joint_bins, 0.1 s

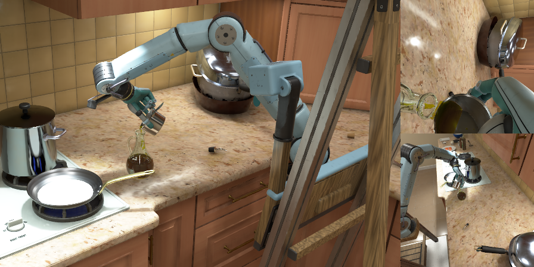R joints -39 35 7 86 141 -97 -96, 653 206 1117, -48 -45 -76, 73 -69 -5, 70, tips 15 4 124, 24 89 125, 6 89 125, -10 43 56, -22 41 51. Torso joints 665. Camera -617 1159 1810, 67 -62 -42, -66 -75 6

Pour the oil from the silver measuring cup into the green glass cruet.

128 129 128 127 128 127 127 146 128 128 128 128 128 128 128 128 128 128 128 128 128 128 128 128
